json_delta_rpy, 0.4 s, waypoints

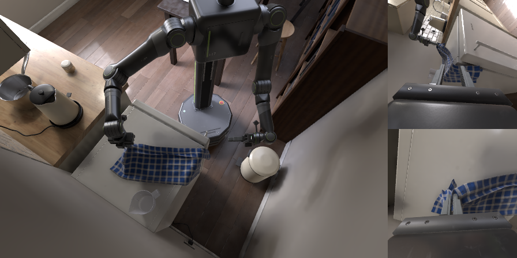R 423 -588 110, 0 0 -100, 29 96 0, 4. L 508 -45 56, -26 -95 -16, -21 21 -95, 37. Camera 836 -354 1103, -38 11 -92, 25 97 1

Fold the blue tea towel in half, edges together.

{"right": {"position": {"x": 1.1, "y": 4.0, "z": 11.7}, "rotation": {"roll": 0.1, "pitch": 0.1, "yaw": -1.2}, "grip": 0.02}, "left": {"position": {"x": -0.1, "y": -0.4, "z": 0.0}}}
